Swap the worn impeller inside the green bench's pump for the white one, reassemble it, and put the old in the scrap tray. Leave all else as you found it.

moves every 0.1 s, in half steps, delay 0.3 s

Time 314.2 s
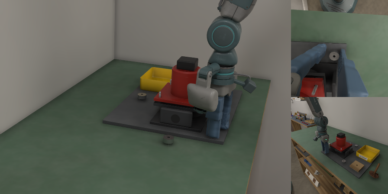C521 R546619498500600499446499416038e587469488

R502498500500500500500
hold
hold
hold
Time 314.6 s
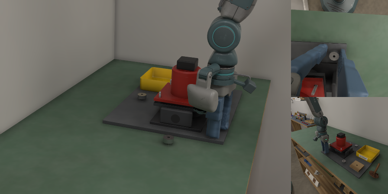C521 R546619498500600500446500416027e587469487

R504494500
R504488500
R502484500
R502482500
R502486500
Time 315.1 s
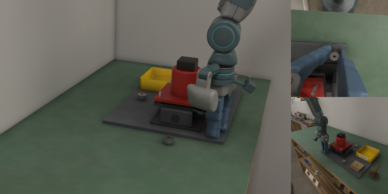C521 R546619498500600500446500416025e587469487

hold
hold
hold
R502476502
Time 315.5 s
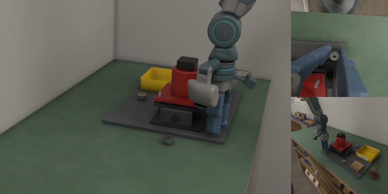C521 R546616498500600500446500416025e589467487

R502452504500496500500
R496428512500488500500
R492416522500480500500
R486404530500474500500
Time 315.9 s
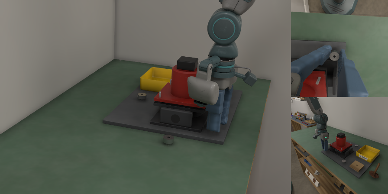C521 R546613498500600500446500416025e590466487

R481398534500472500500
R481402534500472498500
R486412530500472498500
R490434524500478500500
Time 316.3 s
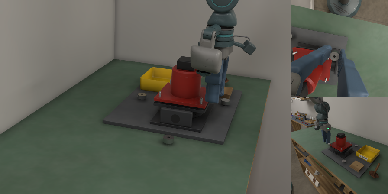C521 R543595503499600500460500408025e601457486

R494456516500486500500
R498478506
hold
hold
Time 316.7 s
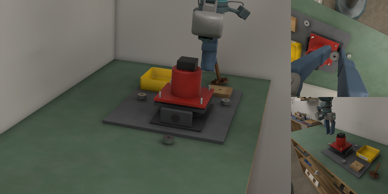C521 R540578509500600500477500403025e609452486

hold
R502518500
R502540500
R502566500
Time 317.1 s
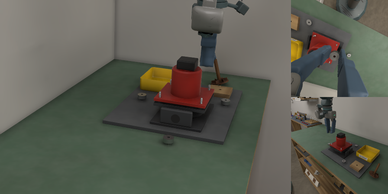C521 R540577509500600500479500402025e610452486

R502576500
R502572498
R502558498
R504540500
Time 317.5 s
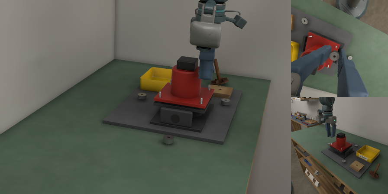C521 R540588509501600500479500402025e605455488

R504524500
hold
R502500500
hold
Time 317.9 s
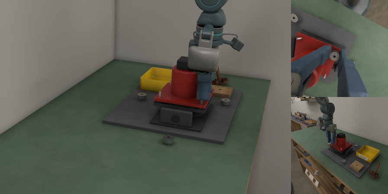C521 R539600509500600500479500402025e597461490

hold
R502504500
R502512500500508502500
R498510500500544502500
R492500500500582500500
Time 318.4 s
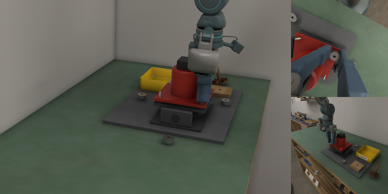C521 R539600509500600500479500402025e596461490

R490498500500602500500
R490498502500606500500
R492498504500606500500
R492498506500606500500
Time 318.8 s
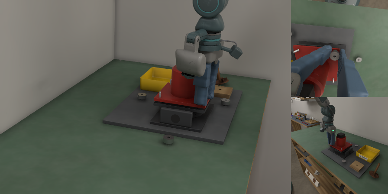C521 R538602509500600500442500419024e595463491

R494498508500606500500
R496498508500598500510
R496496506500562500500
R494494500500518500500
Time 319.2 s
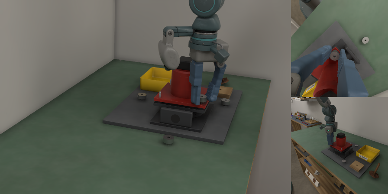C521 R536602511499600500401499484024e594464491

R498496494500462500500
R506498490500416500500
R510496488500396500500
R512496488500394500500
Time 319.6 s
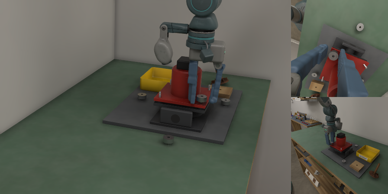C521 R535602511499600500401499516034e593464492

R514498490500394500500
R516498494500394500500
R516498496500394500500
R516496500500402500466
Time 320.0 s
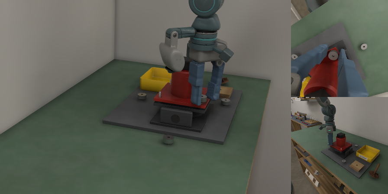C521 R536602509500600500417500445034e594463491

R512496504500438500500
R506498506500484500500
R498498502500540500500
R492498500500584500500
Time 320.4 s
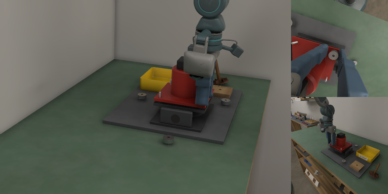C521 R539602508500600500475500403028e595462490

R490498502500604500500
R490498504500606500500
R492498506500606500500
R492498508500606500500
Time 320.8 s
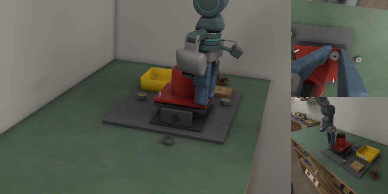C521 R538602509500600500441499419024e595462491

R494498510500606498500
R496498510500598498510
R496498506500562500500
R496498502500516500500
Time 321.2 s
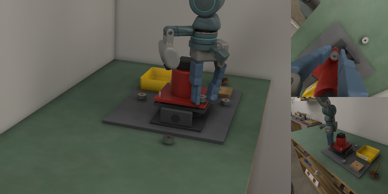C521 R536602510499600500401499484024e594463491

R500498496500460500500
R506496490502416500500
R510496486502396500500
R512498488500394500500
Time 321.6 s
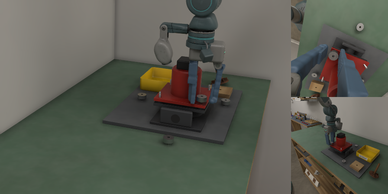C521 R535602511500600500401500516034e593464492

R514498492500394500500
R514498494500394500500
R516498494500394500500
R516498498500402500466
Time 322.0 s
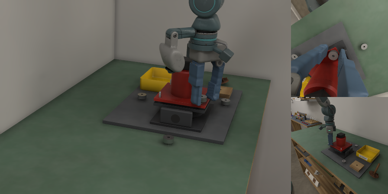C521 R536602509500600500417500445034e594463491

R512496504500438500500
R506496506500484500500
R500498504500540500500
R494498500500584500500
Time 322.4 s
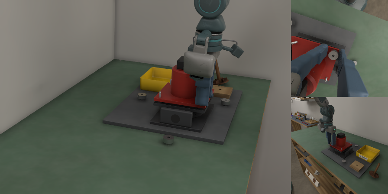C521 R539602508499600500475500403034e595462490

R492498502500604498500
R492498502500606498500
R492498504500606500500
R494498506500606500500
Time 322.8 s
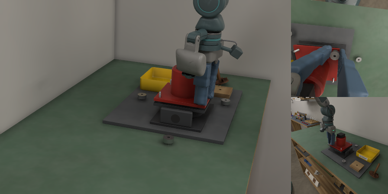C521 R538602509499600500442500419024e595462491

R496498508500606500500
R496498508500598500510
R496498506500562500500
R496498502500516500500
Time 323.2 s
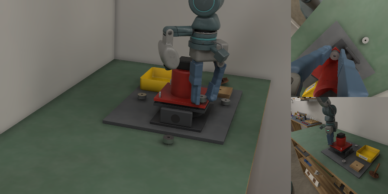C521 R536602511500600500401500484024e594464491

R500498496500460500500
R504496490500418500500
R508496486500398500500
R512496488500394500500
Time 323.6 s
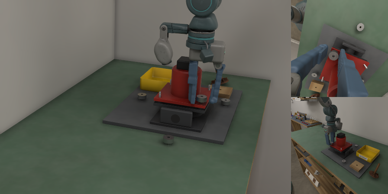C521 R535602511500600500401500516034e593464492

R514498490500394500500
R516498494500394502500
R516498496500394500500
R516498500500400500466
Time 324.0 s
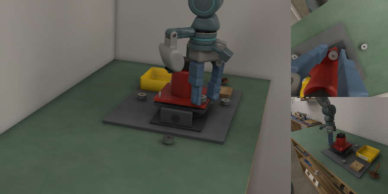C521 R536602509500600500416500445034e594464491

R512498502500438500500
R506498506500484500500
R498496502500540500500
R492496500500584500500
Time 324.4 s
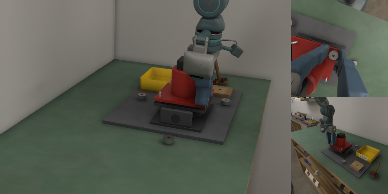C521 R539602509500600500475500403027e595462490

R490496502500604500500
R490496504500606500500
R492496506500606500500
R492496508500606500500
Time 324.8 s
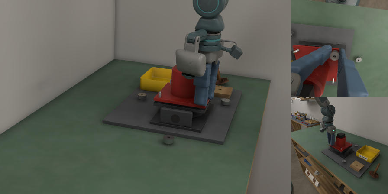C521 R538602509500600500442499419024e595463491

R494496508500606500500
R496496510500598500500
R498496506500562500500
hold
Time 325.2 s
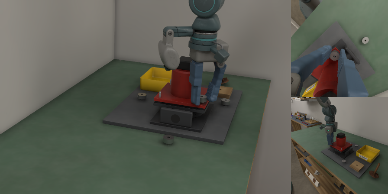C521 R536602510499600500401499484024e594464491

R502496500500504500500
hold
hold
R498496500500500498510
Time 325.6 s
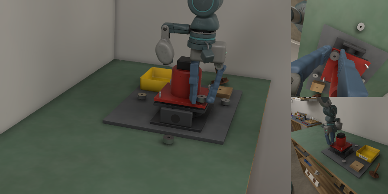C521 R536602512499600500402499521024e594464492

R496496500500492498500
R500496494500456500500
R506498488500416500500
R510498486500398500500
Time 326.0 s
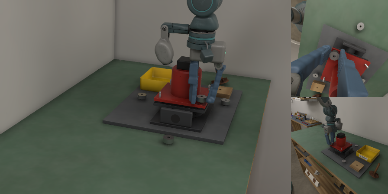C521 R535602512500600500402500521033e593464492

R512498488500394500500
R514498492500394500500
R516498494500394500500
R516498496500394500500
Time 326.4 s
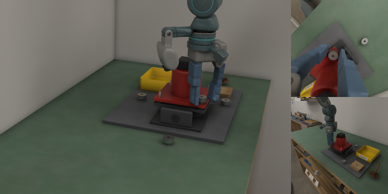C521 R536602509500600500407500462034e593464491

R516498498500402500466
R512496502500438500500
R508496506500484500500
R500498506498540500500
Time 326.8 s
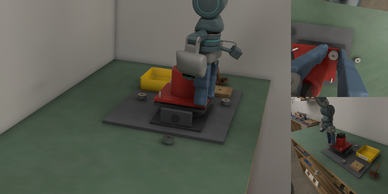C521 R538602508500600500461500408034e595463490

R492498500498584500500
R490498502500604500500
R490498504500606500500
R492498506500606500500
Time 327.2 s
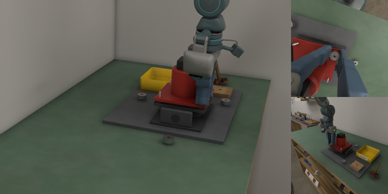C521 R539602509500600499459499409024e595462491

R494498508502606500500
R496498510500606500500
R496498510500598500510
R496498506500562500500
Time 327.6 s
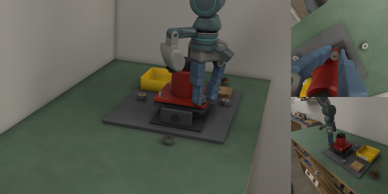C521 R536602510500600500406499465024e594463491

R496498502500516500500
R500498496500460498500
R506496490502416500500
R510496486500398500500
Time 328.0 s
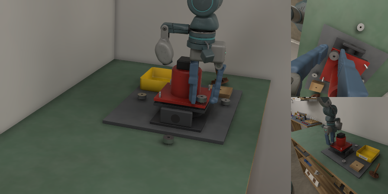C521 R535602511499600500402499521034e594464492

R512496488500394500500
R512498492500394500500
R514498494500394500500
R516498496500394500500
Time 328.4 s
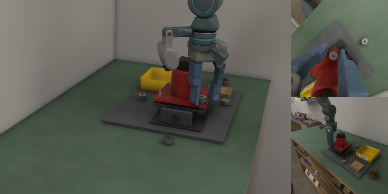C521 R536602509500600500407500462034e594464491

R518498498500402500466
R512498502500438500500
R506498506500484500500
R498498504500540500500
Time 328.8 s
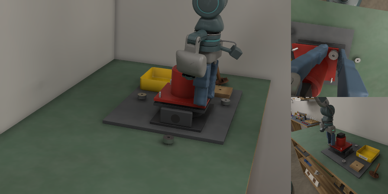C521 R538602508500600500461500408034e595463490

R492496500500584500500
R490496502500604500500
R490496504500606500500
R492496506500606500500
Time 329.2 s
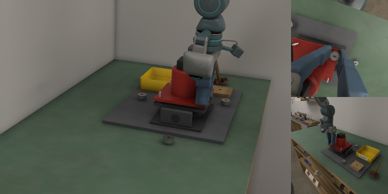C521 R539602509500600500459500409024e595462491

R494496508500606500500
R496496510500606500500
R496496510500598500510
R496496506500562500500
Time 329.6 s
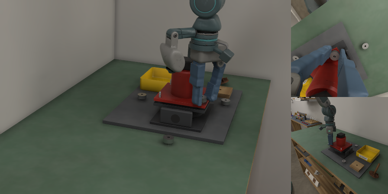C521 R536602510500600500406500465024e594463491

R496496502500516500500
R500498494500460500500
R506498490500416500500
R510498488500398500500
